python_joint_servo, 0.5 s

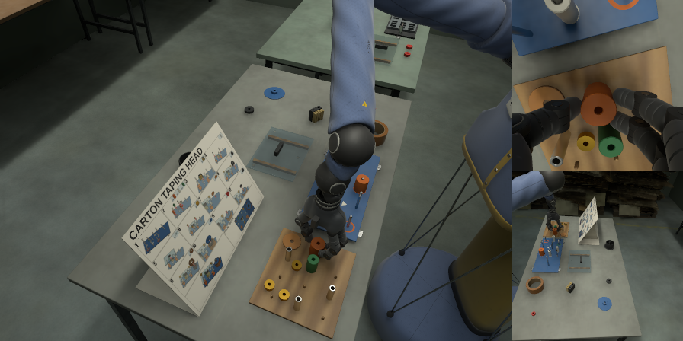R joints 111 -3 -116 101 -59 16 51, 631 215 61, -1 1 -100, -80 60 1, 32, tips 0 -29 177, 15 26 178, -15 25 179. Torso joints 647. Base. Camera 760 756 903, 5 -69 -73, -100 -8 0
arm.servo_j([1.937, -0.055, -2.028, 1.765, -1.031, 0.272, 0.886])
arm.gripper.move(0.032)
arm.move_thumb(0.000, -0.029, 0.177)
arm.move_index(0.015, 0.026, 0.178)
arm.move_middle(-0.015, 0.025, 0.179)
torso.move(0.647)
base.move(0.000, 0.000, 0.000)

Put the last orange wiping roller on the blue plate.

arm.servo_j([2.022, -0.003, -1.967, 1.839, -1.064, 0.335, 0.923])
arm.gripper.move(0.014)
arm.move_thumb(0.000, -0.014, 0.172)
arm.move_index(0.015, 0.016, 0.175)
arm.move_middle(-0.015, 0.014, 0.175)
